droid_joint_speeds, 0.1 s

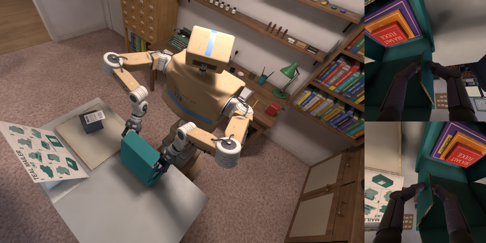R joints 103 19 -111 120 -64 -34 80, 443 -112 1056, 58 18 -80, -30 95 0, 0, tips 0 -8 144, 0 6 145. L joints 104 17 -111 120 -66 -34 84, 438 107 1055, 58 -16 -80, 28 96 1, 0, tips 0 9 144, 0 -4 145. Torso joints 612. Base. Camera 688 322 1932, -54 -29 -79, -63 76 15

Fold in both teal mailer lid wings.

[-0.38, 0.39, -0.22, 0.34, 0.53, -0.88, -0.62, 1.00, 0.000, 0.000, 0.000, 0.000, 0.000, 0.000, -0.36, 0.34, -0.27, 0.40, 0.46, -1.01, -0.55, 1.00, 0.000, 0.000, 0.000, 0.000, 0.010, -0.013, 0.000, 0.000, 0.000, 0.00]
